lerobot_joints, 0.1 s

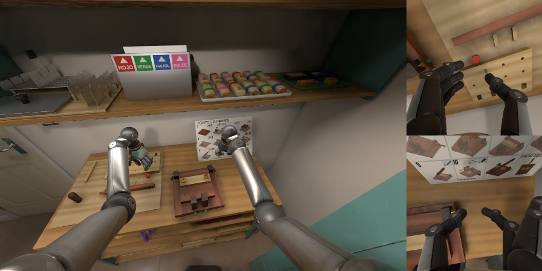R joints 34 -2 -13 75 -9 -91 103, 699 -132 174, 30 -4 -95, 14 -99 8, 27, tips 0 -23 145, 23 101 130, 0 22 147, -23 101 131. L joints 39 4 26 64 -52 -107 -77, 633 357 148, -1 0 -100, 24 97 0, 40, tips 0 30 145, 23 -28 146, 0 -28 147, -23 -28 147. Torso joints 936. Base. Head 0 41. Camera 140 0 810, 75 0 -66, 0 -100 0
{"right_j1.pos": 33.7, "right_j2.pos": -1.8, "right_j3.pos": -13.5, "right_j4.pos": 74.6, "right_j5.pos": -8.6, "right_j6.pos": -91.3, "right_j7.pos": 103.0, "right_grip.pos": 22, "right_thumb_x.pos": 0.0, "right_thumb_y.pos": -23.4, "right_thumb_z.pos": 145.0, "right_index_x.pos": 23.0, "right_index_y.pos": 101.3, "right_index_z.pos": 130.4, "right_middle_x.pos": 0.0, "right_middle_y.pos": 21.7, "right_middle_z.pos": 147.0, "right_ring_x.pos": -23.0, "right_ring_y.pos": 101.0, "right_ring_z.pos": 130.6, "left_j1.pos": 38.7, "left_j2.pos": 4.0, "left_j3.pos": 26.5, "left_j4.pos": 63.8, "left_j5.pos": -51.9, "left_j6.pos": -107.5, "left_j7.pos": -76.9, "left_grip.pos": 32, "left_thumb_x.pos": 0.0, "left_thumb_y.pos": 29.6, "left_thumb_z.pos": 144.8, "left_index_x.pos": 23.0, "left_index_y.pos": -27.8, "left_index_z.pos": 146.5, "left_middle_x.pos": 0.0, "left_middle_y.pos": -28.1, "left_middle_z.pos": 146.7, "left_ring_x.pos": -23.0, "left_ring_y.pos": -27.7, "left_ring_z.pos": 146.7, "t1.pos": 935.6, "forward.pos": 0.0, "left.pos": 0.0, "turn_left.pos": 0.0, "pan.pos": -0.1, "tilt.pos": 41.1}

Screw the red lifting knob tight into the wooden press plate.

{"right_j1.pos": 33.7, "right_j2.pos": -1.8, "right_j3.pos": -13.5, "right_j4.pos": 74.6, "right_j5.pos": -8.6, "right_j6.pos": -91.3, "right_j7.pos": 103.0, "right_grip.pos": 22, "right_thumb_x.pos": 0.0, "right_thumb_y.pos": -23.6, "right_thumb_z.pos": 144.9, "right_index_x.pos": 23.0, "right_index_y.pos": 103.1, "right_index_z.pos": 128.6, "right_middle_x.pos": 0.0, "right_middle_y.pos": 21.8, "right_middle_z.pos": 146.9, "right_ring_x.pos": -23.0, "right_ring_y.pos": 103.5, "right_ring_z.pos": 128.2, "left_j1.pos": 37.1, "left_j2.pos": 7.2, "left_j3.pos": 21.4, "left_j4.pos": 58.9, "left_j5.pos": -50.5, "left_j6.pos": -99.7, "left_j7.pos": -74.9, "left_grip.pos": 32, "left_thumb_x.pos": 0.0, "left_thumb_y.pos": 29.1, "left_thumb_z.pos": 145.0, "left_index_x.pos": 23.0, "left_index_y.pos": -27.3, "left_index_z.pos": 146.6, "left_middle_x.pos": 0.0, "left_middle_y.pos": -27.9, "left_middle_z.pos": 146.8, "left_ring_x.pos": -23.0, "left_ring_y.pos": -27.6, "left_ring_z.pos": 147.0, "t1.pos": 935.6, "forward.pos": -0.1, "left.pos": 0.0, "turn_left.pos": 0.0, "pan.pos": -0.1, "tilt.pos": 41.1}
